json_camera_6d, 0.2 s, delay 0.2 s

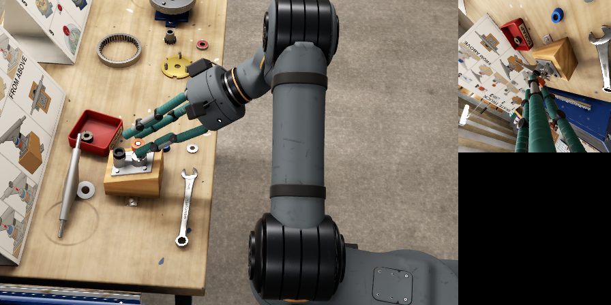R -164 -24 1237, -84 41 35, 53 47 71, 29. Camera 1076, 5 -63 -77
{"arm": {"position": [-0.164, -0.024, 1.237], "rotation": [-0.122, -0.779, 0.615, 0.527, 0.474, 0.705], "gripper": 0.029}}

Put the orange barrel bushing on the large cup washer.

{"arm": {"position": [-0.164, -0.018, 1.244], "rotation": [-0.122, -0.779, 0.615, 0.528, 0.474, 0.705], "gripper": 0.026}}
